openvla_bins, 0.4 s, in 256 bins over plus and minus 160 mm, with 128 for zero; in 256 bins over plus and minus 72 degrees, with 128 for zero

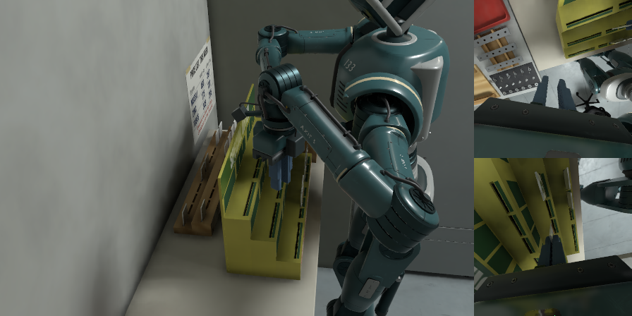R 104 24 1243, 5 88 47, 97 7 -22, 2. L 87 43 952, 6 83 56, 66 -45 60, 20. Base. Camera 922, -6 -83 -56

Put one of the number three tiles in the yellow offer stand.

130 138 133 127 125 127 0 128 128 128 128 128 128 46 128 128 128
